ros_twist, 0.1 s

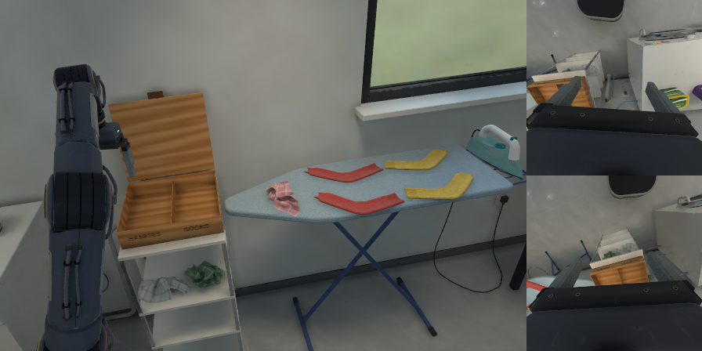R 399 -198 1297, 0 0 -100, 0 100 0, 110. L 417 158 1321, 0 0 -100, 0 100 0, 110. Base. Camera -358 -634 1745, 85 7 -53, 3 -100 -7

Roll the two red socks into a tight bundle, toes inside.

right_twist: {linear: {x: 0.000, y: 0.005, z: 0.000}, angular: {x: 0.00, y: 0.00, z: 0.00}}
right_gripper: {position: 0.110}
left_twist: {linear: {x: 0.000, y: 0.005, z: -0.001}, angular: {x: 0.00, y: 0.00, z: 0.00}}
left_gripper: {position: 0.110}
cmd_vel: {linear: {x: 0.001, y: -0.013}, angular: {z: 0.00}}
